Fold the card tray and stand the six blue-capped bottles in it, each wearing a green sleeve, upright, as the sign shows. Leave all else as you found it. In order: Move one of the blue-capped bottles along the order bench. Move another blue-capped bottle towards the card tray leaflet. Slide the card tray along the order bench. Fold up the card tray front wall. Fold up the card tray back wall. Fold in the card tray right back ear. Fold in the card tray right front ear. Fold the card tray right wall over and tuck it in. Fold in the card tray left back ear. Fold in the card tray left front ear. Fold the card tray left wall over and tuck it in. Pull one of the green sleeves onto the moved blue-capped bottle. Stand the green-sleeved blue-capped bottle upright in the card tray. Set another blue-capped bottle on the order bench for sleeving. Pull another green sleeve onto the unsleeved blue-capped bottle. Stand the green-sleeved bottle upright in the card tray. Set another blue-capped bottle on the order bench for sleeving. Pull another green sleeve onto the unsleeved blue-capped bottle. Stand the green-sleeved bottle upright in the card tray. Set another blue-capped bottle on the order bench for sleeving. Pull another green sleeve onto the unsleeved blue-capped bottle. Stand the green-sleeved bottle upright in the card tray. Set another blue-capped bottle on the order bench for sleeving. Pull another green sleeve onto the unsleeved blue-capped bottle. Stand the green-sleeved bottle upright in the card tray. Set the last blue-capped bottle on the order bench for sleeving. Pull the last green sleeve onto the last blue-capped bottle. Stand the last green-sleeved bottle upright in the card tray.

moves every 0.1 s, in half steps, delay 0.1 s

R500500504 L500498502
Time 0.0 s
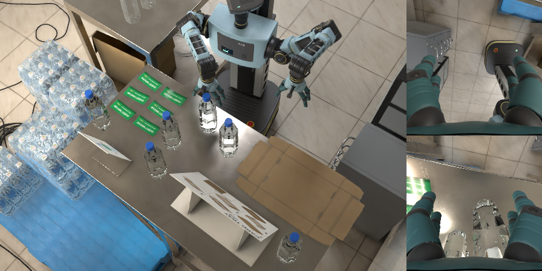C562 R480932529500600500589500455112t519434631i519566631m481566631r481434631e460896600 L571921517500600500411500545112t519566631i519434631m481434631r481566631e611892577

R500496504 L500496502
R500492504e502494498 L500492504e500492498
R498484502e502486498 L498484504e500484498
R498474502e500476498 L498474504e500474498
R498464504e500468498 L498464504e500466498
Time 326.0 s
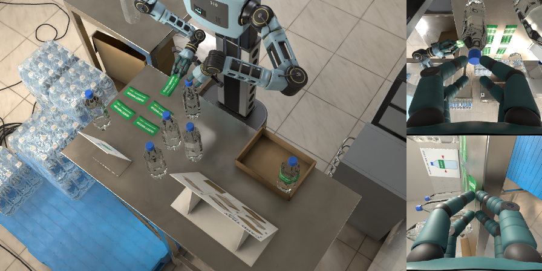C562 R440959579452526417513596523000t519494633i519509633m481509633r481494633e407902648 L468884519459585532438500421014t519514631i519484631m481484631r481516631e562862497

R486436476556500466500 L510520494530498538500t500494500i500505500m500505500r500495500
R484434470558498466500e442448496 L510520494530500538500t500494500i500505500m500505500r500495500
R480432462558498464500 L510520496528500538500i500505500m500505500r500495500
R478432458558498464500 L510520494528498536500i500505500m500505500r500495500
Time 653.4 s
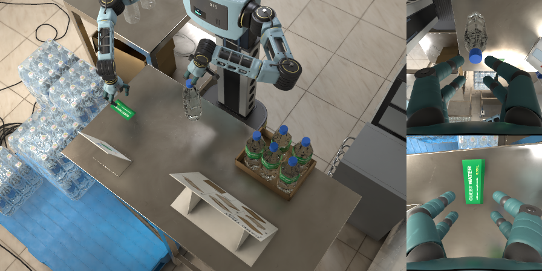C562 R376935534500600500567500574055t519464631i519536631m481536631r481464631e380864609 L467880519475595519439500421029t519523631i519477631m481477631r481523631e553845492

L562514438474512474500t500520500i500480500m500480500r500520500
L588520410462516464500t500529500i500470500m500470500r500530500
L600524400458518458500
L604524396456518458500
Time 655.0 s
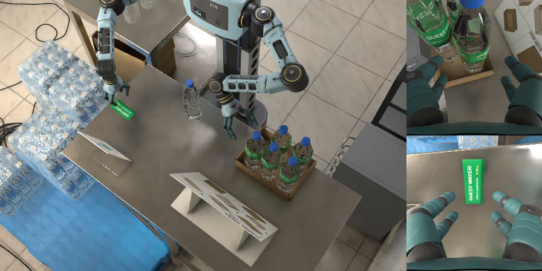C562 R376935534500600500567500574055t519464631i519536631m481536631r481464631e380864609 L515916474543566438418500443092t519554631i519446631m481446631r481554631e562854495

hold
L502502502498500498500
hold
hold
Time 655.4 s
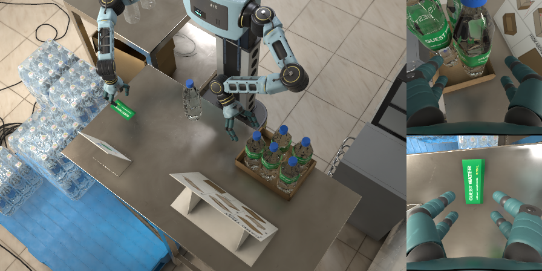C562 R376935534500600500567500574055t519464631i519536631m481536631r481464631e380864609 L516917474544563436417500444092t519554631i519446631m481446631r481554631e562855495

L510508488496500496500
L520516476490500494500
L528524464486500492500
L532526460484500490500
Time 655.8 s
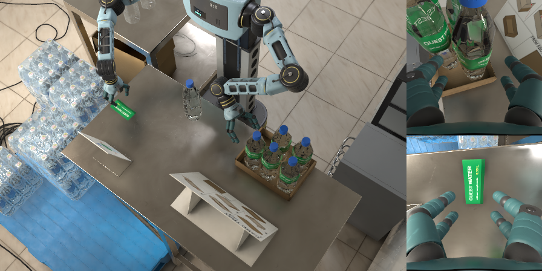C562 R376935534500600500567500574055t519464631i519536631m481536631r481464631e380864609 L517918471545560434418500443092t519554631i519446631m481446631r481554631e562856495

L532526458484500490500
L532526458484500490500
L532526458484500490500
L532526458484502490500
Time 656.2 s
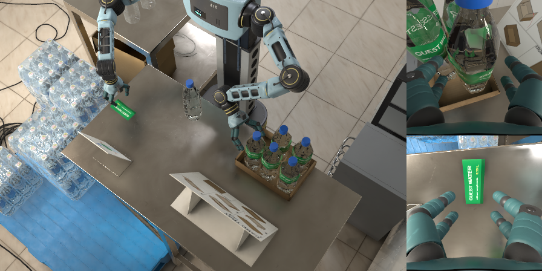C562 R376935534500600500567500574055t519464631i519536631m481536631r481464631e380864609 L522923464549552430418500443092t519554631i519446631m481446631r481554631e562857496

L524520470488502492500
hold
hold
Lt500495500i500506500m500505500r500495500
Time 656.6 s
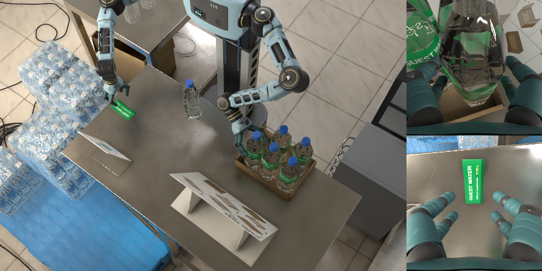C562 R376935534500600500567500574055t519464631i519536631m481536631r481464631e380864609 L526926459550546427417500444092t519554631i519446631m481446631r481554631e562859496

hold
Lt500495500i500506500r500495500
Lt500495500i500506500m500505500r500495500
Lt500495500i500506500m500505500r500495500
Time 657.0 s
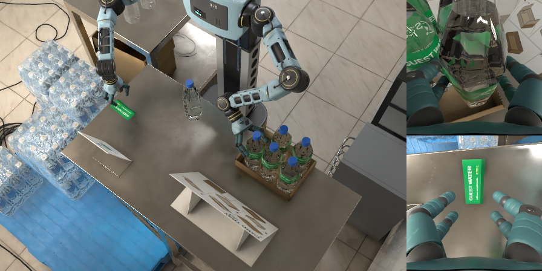C562 R376935534500600500567500574055t519464631i519536631m481536631r481464631e380864609 L526926459550546427417500444081t519548631i519452631m481450631r481549631e562859496

Lt500495500i500506500m500505500r500495500
Lt500495500i500506500m500505500r500495500
Lt500495500i500506500m500505500r500495500
Lt500499500r500495500
Li500506500r500495500
Li500501500m500505500
Lt500499500
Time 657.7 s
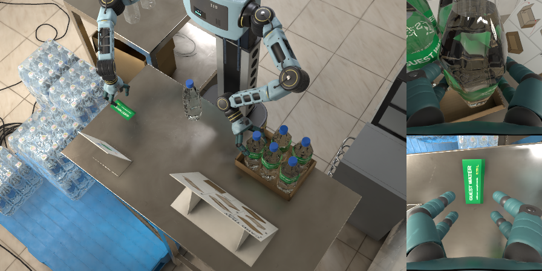C562 R376935534500600500567500574055t519464631i519536631m481536631r481464631e380864609 L526926459550546427417500444070t519545631i519458631m481454631r481544631e562859496

Lm500501500
hold
Lt500498500i500503500m500503500r500497500
Lt500494500i500509500m500509500r500492500
Lt500491500i500515500m500514500r500486500
Lt500489500i500516499m500517500r500484499
Li500516499
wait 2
L500494502
L500492502
L500488502
L500486502r500484499
L500484502
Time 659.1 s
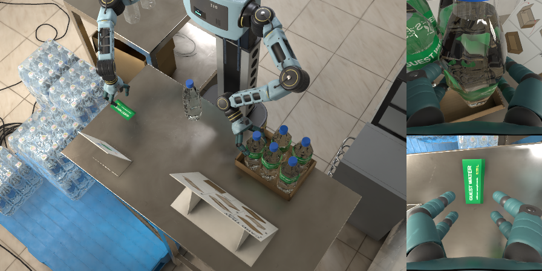C562 R376935534500600500567500575055t519464631i519536631m481536631r481464631e380864609 L526925459550546427417500444070t519545631i519458631m481455631r481543631e563859496

L500484502i500516499
hold
hold
hold
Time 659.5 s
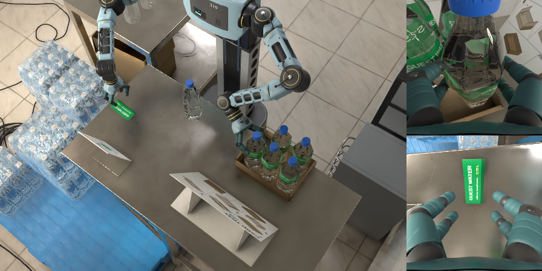C562 R376935533500600500567500574055t519464631i519536631m481536631r481464631e380864609 L526923459550546427417500444070t519545631i519458631m481456631r481543631e563858496

hold
L500498504500500500500
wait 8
Lt500492500i500513500m500513500r500488500
Lt500499501i500502501m500503501r500498501
Lt500507500i500491500m500493500r500508500
Lt500509500i500488500m500490500r500511500
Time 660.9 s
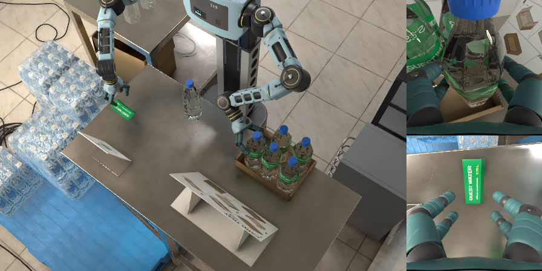C562 R376935534500600500567500574055t519464631i519536631m481536631r481464631e380864609 L526923459550546427417500444073t519546631i519457631m481455632r481544631e564858496

Lt500509499i500488499m500490499r500511499
Lt500504500i500493500m500494500r500506500
Li500498500m500498500
hold
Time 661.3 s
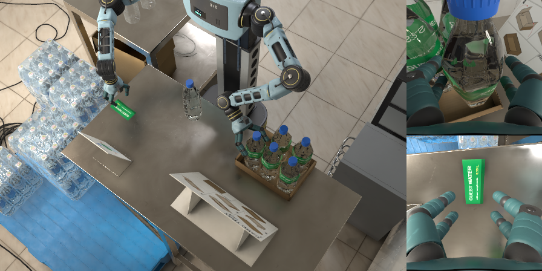C562 R376935534500600500567500574055t519464631i519536631m481536631r481464631e380864609 L526923459550546427417500444092t519554631i519446631m481445631r481554631e563858496

hold
R502528502 L488488522504500504500
R502558502500498502500 L476476540510498508500
R502584502 L466466556516498512500
R502594502 L462464562520498512500
R502594502 L460464564520500514500
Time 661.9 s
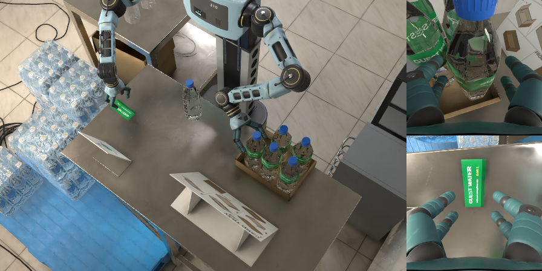C562 R376942533500600500566500575055t519464631i519536631m481536631r481464631e381867607 L523921464549551429418500443092t519554631i519446631m481445631r481554631e563857496

R502588502498498500500 L458460564522500514500t500495500i500506500m500505500r500494500e488478492
R502570504 L450442566530496522500t500489500i500512500m500511500r500488500
R502550502 L442422568538492530500t500489500m500511500r500488500
R500534502 L434404570546488538500t500489500i500511500m500511500r500489500
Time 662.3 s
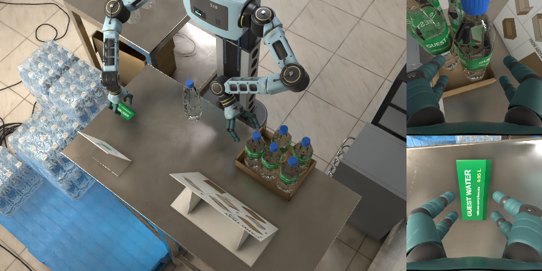C562 R377955533500600500566499575055t519464631i519536631m481536631r481464631e384873605 L516915473544562436418500443082t519549631i519451631m481450632r481549631e563855495

R502528502i500499500m500499500r500501500 L432396572550486542500t500489500i500511500m500511500r500488500
R502518502t500506499i500491499m500491499r500509499 L430392572552486544500t500489500i500512500m500511500r500488500
R504510506t500503500i500497500m500498500r500503500 L430392572552486544500t500489500i500511500m500511500r500489500
R518502524t500508499i500489498m500489498r500511498e490492516 L428392572552488544500t500495500i500505500m500505500r500495500
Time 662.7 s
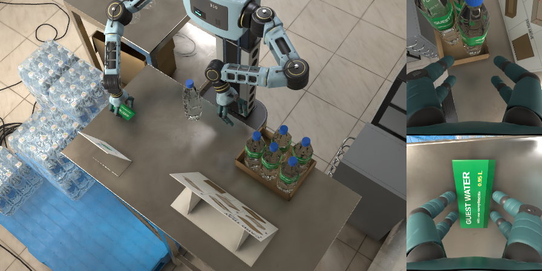C562 R377961533500600500565500576052t519465631i519534631m481534631r481466631e386875604 L505901484532584456422497438055t519535631i519464631m481463632r481535631e563849495

R534500546t500499500i500502500m500502500r500498500e480488538 L426396574552486544500t500495500i500505500m500510500r500495500
R548500564500498500500i500504501e476490554 L416418582550486544500t500494500i500505500m500506500r500494500
R554500572500496500500t500496501m500506501 L406444590548484544500i500506500m500506500
R556500574t500499501m500505501 L398464598548482544500i500506500m500505500r500495500
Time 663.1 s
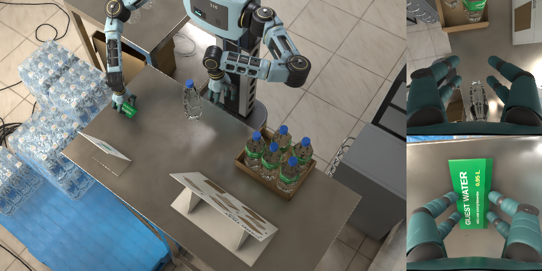C562 R381961539499600500565501576047t519468631i519531631m481531631r481469631e382874611 L492885497510598485428497431037t519526631i519472631m481473632r481527631e560843495

R558502574i500503500m500502500 L394476600548482544500t500496499i500506499m500507498r500495499
R558502574i500503500m500501500 L392480600546480544500t500499500i500502500m500502500r500498500
R558502576502496498500i500503500 L396484596544482542500e466510490
R558502576 L424486572534486532500m500499500e476508494
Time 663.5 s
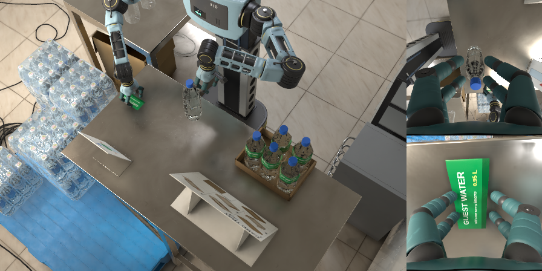C562 R390961550499600499564501577050t519467631i519533631m481533631r481467631e380873621 L475881512488599508436498424029t519522631i519477631m481478631r481523631e554844493

R558502576 L456490544e488500498
R560502576500498498500t500500499 Le496500500
R560502576500498500500 L494498508
R558502574500496500500
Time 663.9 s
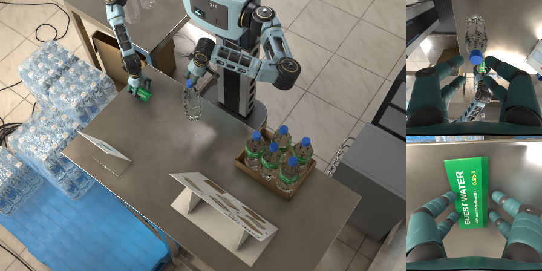C562 R398961562499600499563501578051t519467631i519534631m481533631r481467631e379872629 L467880519477596518439501421030t519523631i519477631m481477631r481523631e552844492

R558502574
R558502574502496498500i500500501
R556502572m500501501
R546502560
